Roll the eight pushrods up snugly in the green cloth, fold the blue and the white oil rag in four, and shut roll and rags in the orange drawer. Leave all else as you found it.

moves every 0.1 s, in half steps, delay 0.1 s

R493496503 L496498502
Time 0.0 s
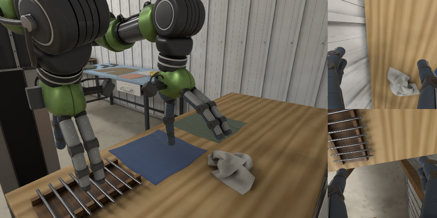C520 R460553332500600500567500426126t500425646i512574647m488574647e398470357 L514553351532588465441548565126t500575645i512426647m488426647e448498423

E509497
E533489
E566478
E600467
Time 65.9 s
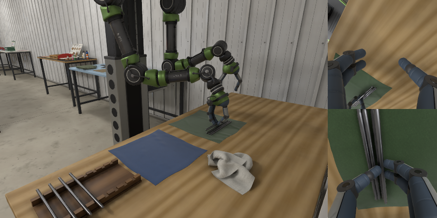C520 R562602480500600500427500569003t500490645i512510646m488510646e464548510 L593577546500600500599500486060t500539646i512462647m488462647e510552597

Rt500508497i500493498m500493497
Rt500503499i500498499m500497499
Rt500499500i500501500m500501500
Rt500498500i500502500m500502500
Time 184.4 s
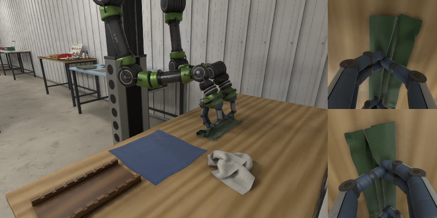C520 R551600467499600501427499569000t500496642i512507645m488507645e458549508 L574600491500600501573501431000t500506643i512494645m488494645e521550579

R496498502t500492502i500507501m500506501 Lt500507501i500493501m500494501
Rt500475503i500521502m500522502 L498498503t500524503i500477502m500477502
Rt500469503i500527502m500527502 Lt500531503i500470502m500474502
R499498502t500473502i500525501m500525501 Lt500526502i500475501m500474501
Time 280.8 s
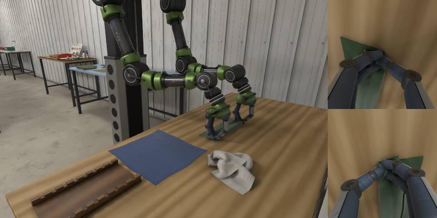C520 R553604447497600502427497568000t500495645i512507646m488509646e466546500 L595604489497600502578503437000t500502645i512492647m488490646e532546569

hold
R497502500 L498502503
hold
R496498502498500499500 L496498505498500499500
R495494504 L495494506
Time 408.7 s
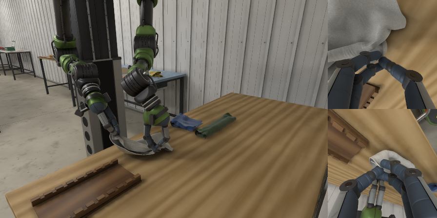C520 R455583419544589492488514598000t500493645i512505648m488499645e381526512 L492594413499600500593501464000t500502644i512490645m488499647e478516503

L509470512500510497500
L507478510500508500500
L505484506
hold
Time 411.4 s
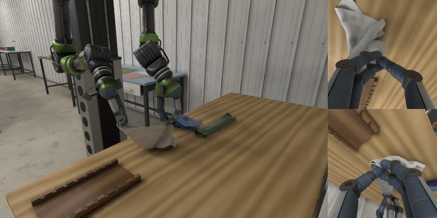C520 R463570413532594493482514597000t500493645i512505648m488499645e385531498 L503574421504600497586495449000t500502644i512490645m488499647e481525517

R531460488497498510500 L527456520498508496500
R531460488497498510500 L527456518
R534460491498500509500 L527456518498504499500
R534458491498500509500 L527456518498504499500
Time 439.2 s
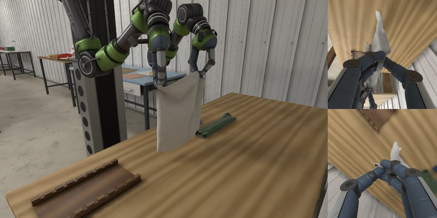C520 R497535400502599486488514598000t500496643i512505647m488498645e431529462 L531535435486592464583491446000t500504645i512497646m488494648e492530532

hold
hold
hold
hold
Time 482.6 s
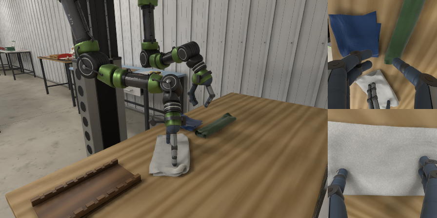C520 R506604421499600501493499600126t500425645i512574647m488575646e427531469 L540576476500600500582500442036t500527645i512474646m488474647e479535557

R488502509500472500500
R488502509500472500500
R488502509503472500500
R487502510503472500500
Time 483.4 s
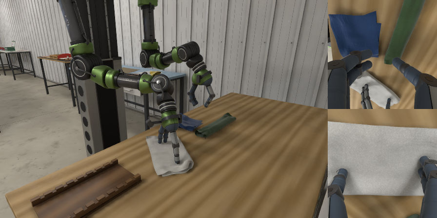C520 R503604424499600500463499593126t500425645i512574647m488574647e419533472 L540576476500600500582500442036t500527645i512474646m488474647e479535557

R487502510502472501500
R487502510502472501500
R487502510501472498500
R487502510501472498500
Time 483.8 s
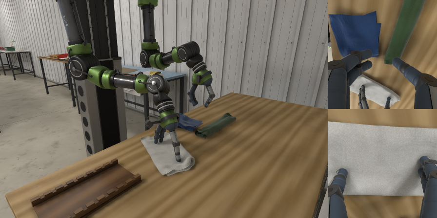C520 R502604425499600500451499587126t500425645i512574647m488574647e415534473 L540576476500600500582500442036t500527645i512474646m488474647e479535557

R486502509502472501500
R486502509502472501500
R488502509502472501500
R488502509500476500500
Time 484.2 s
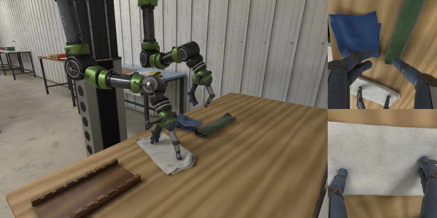C520 R500604426499600500437499578126t500425645i512574647m488574647e412534474 L540576476500600500582500442036t500527645i512474646m488474647e479535557

R488502509500478500500
R490502507500484500500
R494502505502488501500
R495502504
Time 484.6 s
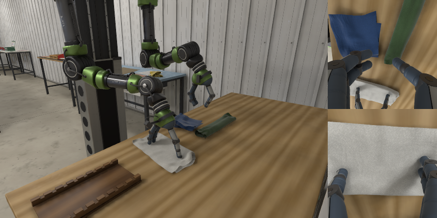C520 R499604427499600500429500570126t500425646i512574647m488574647e409535475 L540576476500600500582500442036t500527645i512474646m488474647e479535557

hold
hold
hold
R496498502t500505500i500496500m500496500 L494500498
R496494502t500512500i500488500m500488500 L490498493
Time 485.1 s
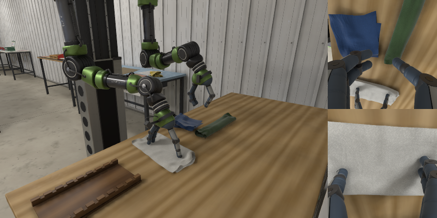C520 R498604428499600500427499569126t500425646i512574647m488574647e409535475 L540576476500600500582500442036t500527645i512474646m488474647e479535557

R497484500t500512500 L484498485500504500500
R499476502t500512500i500489500m500490500 L478498476
R500468500t500511500i500489500m500490500 L473500470500506500500
R497466500t500511500i500489500m500489500 L468500466500508500500
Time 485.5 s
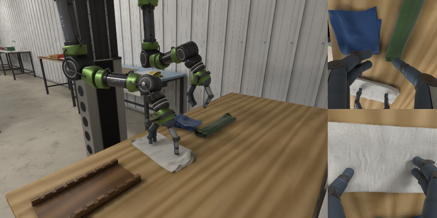C520 R498602428499600501427499569105t500439646i512561647m488561647e408535476 L538576473500600500581500441036t500527645i512474646m488474647e480535557

R496468499t500511500i500489500m500489500 L466502465500508500500
R494474498t500511500i500489500m500490500 L465504464500510500500
R494478495500502500500t500511500i500489500m500489500 L466508462500510500500
R490482493t500511500i500489500m500489500 L466512462500510500500
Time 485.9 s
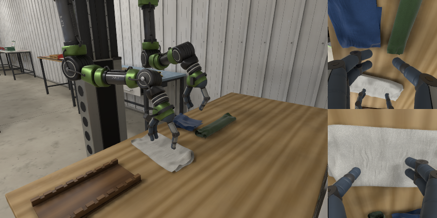C520 R498597427499600501427499569079t500452646i512547647m488548647e408535476 L532577467500600501578501437036t500527645i512474646m488474647e481535555

R489484492t500511500i500489500m500489500 L467512460499510502500
R489486492500502500500t500512500i500488500m500488500 L467514460499512502500
R489488492502504501500t500512500i500488500m500488500 L466514459499512502500
R489488492t500501500i500497500m500497500 L464514461500512500500
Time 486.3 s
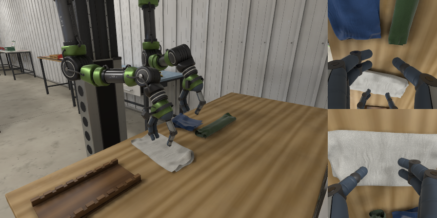C520 R496595426499600501428498569052t500465646i512534647m488535647e407535476 L527579461499600501574501433036t500527645i512474646m488474647e482535552

R489486492t500513497i500490498m500490498 L464512461500510500500
R489486492500502500500t500504500i500496500m500496500 L466514462502510501500
R488486493500504500500t500509498i500493499m500493499 L466514462502512501500
R488488493t500517494i500486496m500486496 L467514460502512501500
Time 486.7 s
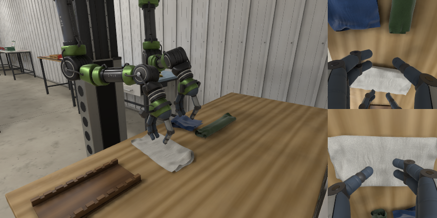C520 R495593424498600502429498571035t500475645i512526646m488527646e407535476 L522582454499600501570502428036t500527645i512474646m488474647e482534548

R489486492t500498500i500500501m500499500 L464514461499512502500
R489486492500502500500t500494502i500503501 L464512461499510502500
R489486492500504500500 L464512461499510502500
R488488493 L466512462500512500500
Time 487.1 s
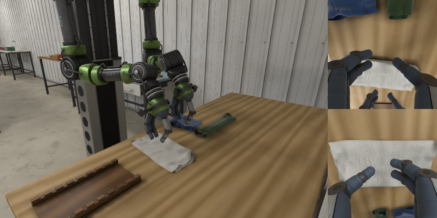C520 R493591423498600502431498572031t500476645i512524646m488524646e406535476 L516584447499600502565502424036t500527645i512474646m488474647e483534544

R488490493 L469514464500512500500
R488490493500502503500 L472512467500512500500
R490492493 L474512471500510500500
R492494494500504500500 L478510473500510500500
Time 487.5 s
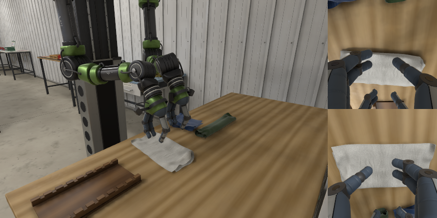C520 R491589421498600502432497573035t500473646i512525647m488525646e405535477 L512586441499600502560503420036t500527645i512474646m488474647e483533539

R492498494 L482510477499508502500
R492498497 L486510479499508502500
R494498498500502500500 L489508484500506500500
R496498499 L491504488500506500500
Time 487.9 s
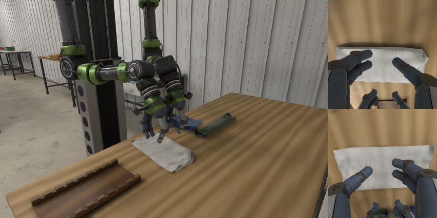C520 R490589420498600502433497574035t500473646i512525647m488525646e405535477 L509588437498600502556503417036t500527645i512474646m488474647e483532536

L494502495
hold
hold
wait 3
L500500503
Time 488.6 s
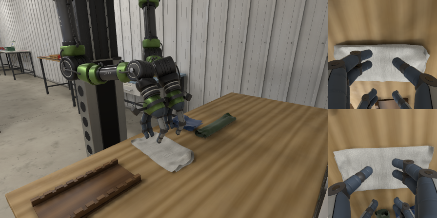C520 R490589420498600502433497574035t500473646i512525647m488525646e405535477 L508589436498600502554503416036t500527645i512474646m488474647e483532535

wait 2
R498508503 L499508504
R499518504 L499518504
R497538508500498500500 L496536505500502500500
R497550510 L495550504
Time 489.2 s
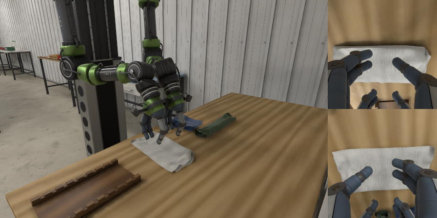C520 R490590420498600502433497574035t500473646i512525647m488525646e405535477 L508591436498600503554503416036t500527645i512474646m488474647e483532535

R497554510 L495554504
R498550509500498500500 L496550502498502499500
R498540506 L498540503
R499530504 L498530503
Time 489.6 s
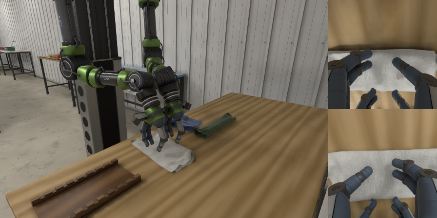C520 R489599421498600502432497574035t500473646i512525647m488525646e405535477 L507599437499600503553503415036t500527645i512474646m488474647e483532535

R499522502 L499522502
R499518502 L499518502
R499514502 L499514502
R499510502 L499510502
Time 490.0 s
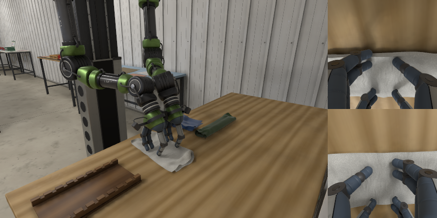C520 R489603421498600502432497573035t500473646i512525647m488525646e405535477 L507603437499600502553502415036t500527645i512474646m488474647e483531534

R500508503 L499508502
L500506503
Lt500501501
hold
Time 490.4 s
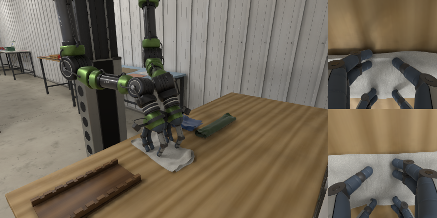C520 R489604421498600502432497573035t500474645i512526647m488525646e405535477 L507604436499600502553502415036t500527645i512474646m488474647e483531534

Rt500498501
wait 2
Rt500504500i500495500m500495500 Lt500496501i500504501m500505500
Lt500496500
Rt500504500i500495500 Lt500495500i500504500m500505500
Rt500504500i500495500m500495500 Lt500495500i500506500m500505500
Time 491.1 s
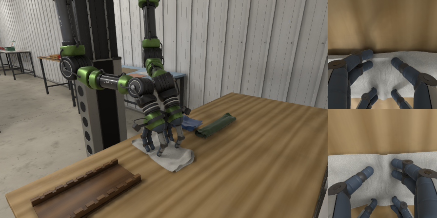C520 R490604421498600502432498574030t500476645i512523647m488523646e405535477 L508604436499600501553501415031t500524646i512476647m488477647e483531534

Rt500504500i500495500m500495500 Lt500496500i500506500m500505500
Ri500495500 Lt500496500m500505500
Rt500504501i500495500m500495500 Lt500496500i500506500m500505500
Ri500495500m500495500 Li500506500m500505500
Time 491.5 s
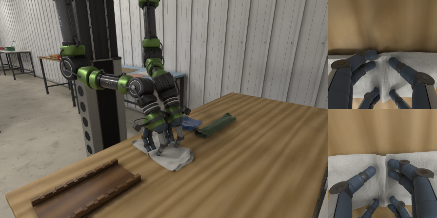C520 R490604421498600502432498573022t500480645i512519647m488518646e405535477 L508604436499600501553501415022t500520645i512481647m488481647e483531534

Rt500504500i500495500m500495500 L499506504502500501500t500496501i500506500m500505500
R496506502t500505500i500495500m500495500 Lt500496501i500506500m500505500
Rt500505500i500495500m500495500 Li500506500m500505500
Ri500495500m500495500 Lt500495500i500506500m500505500
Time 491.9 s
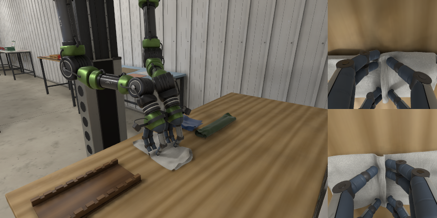C520 R490604421498600502432498573012t500484645i512513647m488512647e405535477 L508604436499600501553502415011t500515645i512488647m488487647e483531534

Rt500504500i500495500m500495500 L498506506t500495500i500506500m500505500
Rt500499500i500495500m500495500 Lt500499500i500507499m500506500
Ri500494500m500494500 Li500507499m500506500
Ri500494500m500493500 Li500507499m500506500
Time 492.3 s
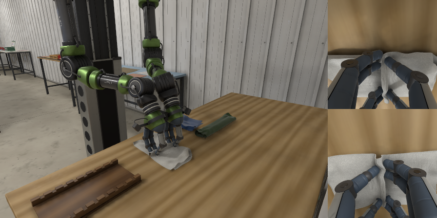C520 R490603421498600502432497573006t500486646i512510647m488509647e405535477 L508603436499600501553502415003t500513646i512493648m488492647e483531534

Ri500499499m500493499 Lm500506500
Rt500507498i500494498m500494497 Lt500493497i500507497m500506497
Rt500519492i500486493m500485492 Lt500480491i500515492m500514492
Rt500529485i500478488m500478487 Lt500471484i500522487m500521487
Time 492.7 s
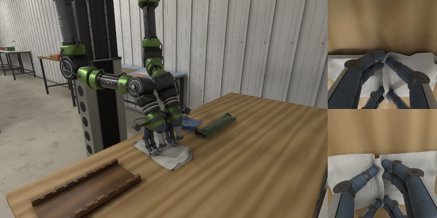C520 R490603422498600502432497573005t500484646i512507647m488505648e405535477 L507603437499600501553502415001t500514646i512497648m488496648e483531534

Rt500530482i500477487m500476486 Lt500469482i500524485m500523486
hold
Rt500527484
L499504504502500501500
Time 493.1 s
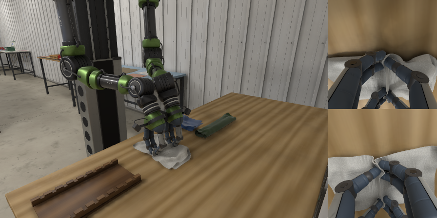C520 R490604421498600502432497573000t500489644i512502645m488502645e405535477 L507604436499600502553502415000t500511644i512498647m488497646e483531534

Lm500522487
hold
R496504502500500503500
L500504503503500500500
L500504503504500501500
R496504502502500501500
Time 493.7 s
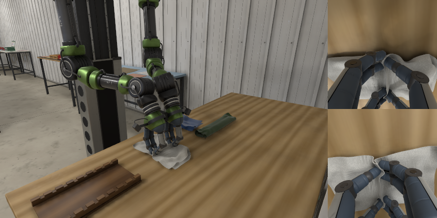C520 R490604421498600502432497573000t500489644i512502645m488501645e406535477 L507604436498600502553503415000t500511644i512498647m488497646e483531534

R496504502503500502500
L499504504503500502500
hold
hold
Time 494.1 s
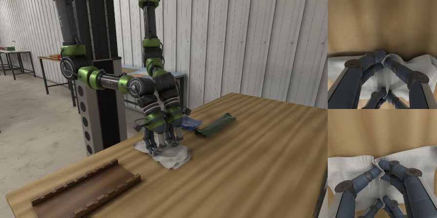C520 R490604421497600503432495573000t500489644i512502645m488501645e406535476 L507604436498600503553504415000t500511644i512498647m488497646e483531533

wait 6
R496502502 L501502506
R496500502 L501500506
R496494502 L502494504
R497490500 L500488503498500499500
R497484500497500500500 L500484503
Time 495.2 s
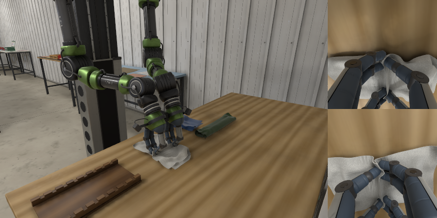C520 R490603421497600504432495573000t500489644i512502645m488501645e406535476 L507604436497600504552505415000t500511644i512498647m488497646e484531533

R497480500 L500480503
R497478500498500499500 L502476501
R499476502498500499500 L503476502498500499500
R500476500 L503476502
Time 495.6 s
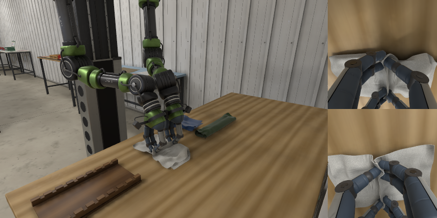C520 R490601421497600503432496573000t500489644i512502644m488501645e406535477 L507601436497600503552504415000t500511644i512498647m488497646e483531534

R500476500498500499500 L503478502498500496500
R498478499 L502478501
R498478499498500499500 L502480501
R497482500 L500482503
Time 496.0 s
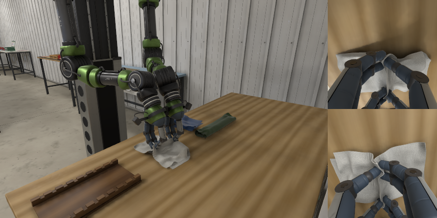C520 R490597421498600502432497573000t500489644i512502644m488501645e405535477 L508597436499600502552502415000t500511644i512498647m488497646e483532534

hold
R497492500497500500500 L502492504
hold
hold
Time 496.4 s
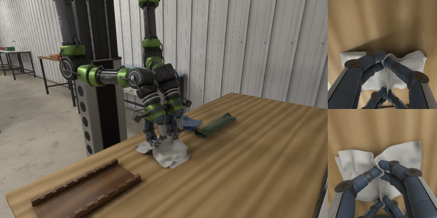C520 R490595421499600502432498573000t500489644i512502644m488501645e405535477 L508595436499600502552502415000t500511644i512498647m488497646e483532535

hold
R497498500500500500500
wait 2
R497496500 L500496503
R498492499 L500492503
R498486499 L503486502498498499500
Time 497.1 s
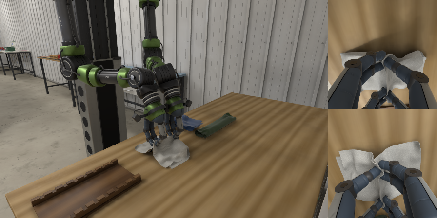C520 R490595421499600501432498573000t500489644i512502644m488501645e405535477 L508595436499600502552502415000t500511644i512498647m488497646e483532535

R501480498 L504480501
R502472497 L506472499
R504466495 L506466499500500500500
R504462495 L507464498
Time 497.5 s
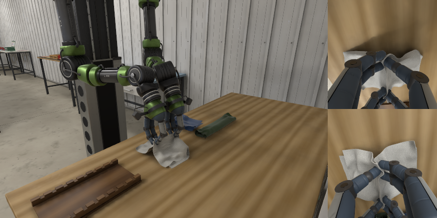C520 R491593421499600501432498573000t500489644i512502644m488501645e405535477 L508593435499600501553501415000t500511644i512498647m488497646e483532535

R504460495 L507462498
R504460495498500499500 L507460498
R504460495 L507460498498500499500
R504460495 L507458498
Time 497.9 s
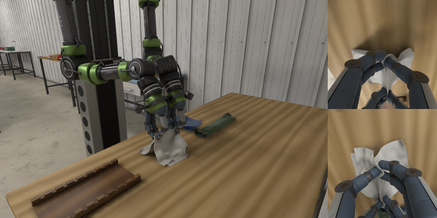C520 R492586420499600501432498573000t500489644i512502644m488501645e406535476 L509587435499600501553501415000t500511644i512498647m488497646e484531534

R504460495 L507458498
R504458495 L508458496
R504458495 L508460496
R504460495 L507460498
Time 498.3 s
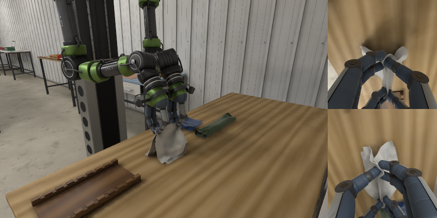C520 R493580419499600501432499573000t500489644i512502644m488501645e407535475 L510580434499600500553501415000t500511644i512498647m488497646e484531533

R504462495 L508462499
R502464497497500500500 L507464500
R502468497 L506468499
R500474497 L504476501
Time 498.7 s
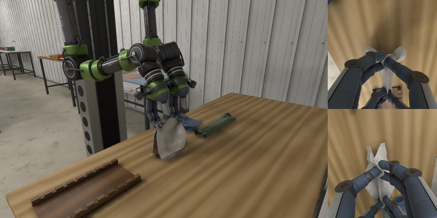C520 R494574418500600501432499573000t500489644i512502644m488501645e409535474 L511575433499600500553501415000t500511644i512498647m488497646e484531531

R498482499 L504482501
L503488502498500499500
hold
hold
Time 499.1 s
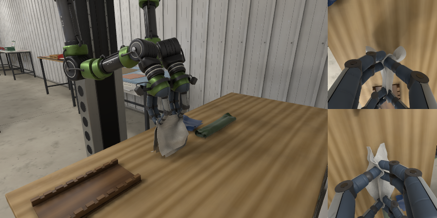C520 R494571417500600500432500573000t500489644i512502644m488501645e410534474 L512572432499600500553500415000t500511644i512498647m488497646e485530530

hold
hold
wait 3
R497498500498500499500 L502500504500500497500
R496500502495502496500 L501500506495500496500
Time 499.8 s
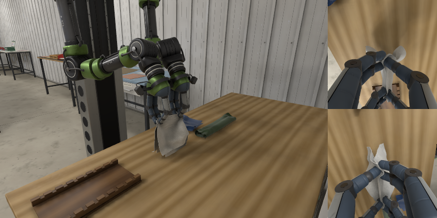C520 R494571417500600500432500573000t500489644i512502644m488501645e410534474 L512571432499600499553500415000t500511644i512498647m488497646e485530531

R496500502490502490500 L501500506489500492500
R495502504484502485500 L500502507484498488500
R492504507479502482500 L496504509476498485500
R492506507476502479500 L496506509473498482500
